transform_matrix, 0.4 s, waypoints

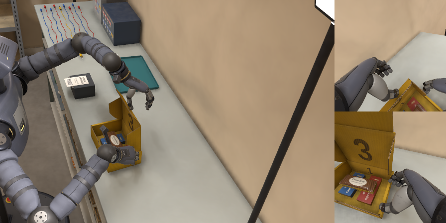R 532 -125 88, -16 49 -85, 96 28 -2, 64, tips 18 7 125, 22 86 126, 4 86 125, -12 87 122, -27 85 110. L 602 -35 285, 5 -17 -98, -100 2 -6, 50, tips 15 -15 125, 21 -79 125, 4 -79 125, -13 -79 122, -28 -82 109. Base. Camera 460 -1220 1260, 17 75 -64, 99 -13 10
right matrix: -0.226 0.960 -0.164 0.532 0.824 0.279 0.493 -0.125 0.519 -0.024 -0.854 0.088; gripper: 0.064; thumb: 0.018 0.007 0.125; index: 0.022 0.086 0.126; middle: 0.004 0.086 0.125; ring: -0.012 0.087 0.122; little: -0.027 0.085 0.110
left matrix: -0.030 -0.998 0.055 0.602 -0.986 0.020 -0.166 -0.035 0.164 -0.059 -0.985 0.285; gripper: 0.050; thumb: 0.015 -0.015 0.125; index: 0.021 -0.079 0.125; middle: 0.004 -0.079 0.125; ring: -0.013 -0.079 0.122; little: -0.028 -0.082 0.109
base: 0.000 0.000 0.000

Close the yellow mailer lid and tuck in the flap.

right matrix: -0.224 0.960 -0.165 0.531 0.829 0.277 0.485 -0.124 0.512 -0.028 -0.859 0.074; gripper: 0.063; thumb: 0.010 0.009 0.125; index: 0.020 0.086 0.126; little: -0.027 0.088 0.109
left matrix: -0.029 -0.998 0.053 0.602 -0.986 0.020 -0.166 -0.036 0.165 -0.057 -0.985 0.282; gripper: 0.049; index: 0.021 -0.080 0.125; ring: -0.013 -0.080 0.122
